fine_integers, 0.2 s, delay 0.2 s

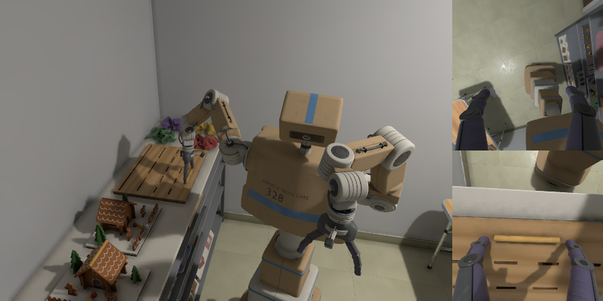R -175 -629 41, 1 1 -100, 95 31 1, 126, tips 0 -75 146, 0 74 147. L 398 187 401, 0 0 -100, 0 -100 0, 126, tips 0 75 146, 0 -74 147. Base. Camera 1082 227 1094, -76 -39 -51, -47 88 3
-17494,-62908,4137,18439,25356,186,12610,0,-7452,14595,0,7440,14687,39765,18657,40057,-31405,-2,39,12610,0,7455,14602,0,-7406,14654,0,0,0

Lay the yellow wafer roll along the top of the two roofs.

-17496,-62914,3240,18444,25365,168,12610,0,-7439,14571,0,7432,14693,39780,18657,40055,-31406,-1,28,12610,0,7455,14602,0,-7406,14654,16,13,1
